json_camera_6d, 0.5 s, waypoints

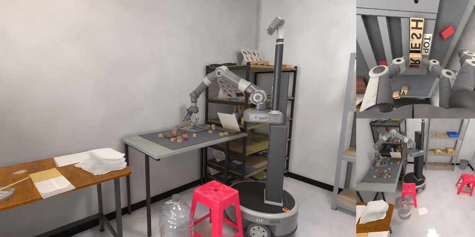R 154 37 2219, -4 98 21, -68 -18 71, 28, tips 0 -27 176, 30 109 168, 0 24 178, -30 110 168. Base. Camera 491, -1 -99 -17
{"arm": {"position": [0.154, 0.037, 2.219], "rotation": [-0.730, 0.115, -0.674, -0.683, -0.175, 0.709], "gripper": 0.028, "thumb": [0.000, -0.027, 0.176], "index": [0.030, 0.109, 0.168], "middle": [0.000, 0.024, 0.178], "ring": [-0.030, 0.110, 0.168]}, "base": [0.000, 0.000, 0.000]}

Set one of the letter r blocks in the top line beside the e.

{"arm": {"position": [0.152, 0.047, 2.219], "rotation": [-0.727, 0.116, -0.677, -0.686, -0.177, 0.706], "gripper": 0.014, "thumb": [0.000, -0.023, 0.175], "index": [0.030, 0.109, 0.168], "middle": [0.000, 0.020, 0.176], "ring": [-0.030, 0.109, 0.169]}, "base": [0.000, 0.000, -0.001]}
